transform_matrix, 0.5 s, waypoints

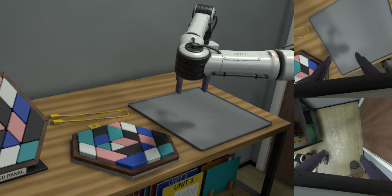R 483 -473 226, 0 0 -100, 0 -100 0, 128. L 385 378 146, 0 0 -100, 0 -100 0, 90. Base. Camera -821 1101 692, 83 -39 -39, -37 -92 11
right matrix: 1.000 0.000 0.000 0.483 0.000 -1.000 0.000 -0.473 0.000 0.000 -1.000 0.226; gripper: 0.128
left matrix: 1.000 -0.003 0.000 0.385 -0.003 -1.000 -0.003 0.378 0.000 0.003 -1.000 0.146; gripper: 0.090
base: 0.000 0.000 0.000

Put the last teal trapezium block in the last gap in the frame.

done
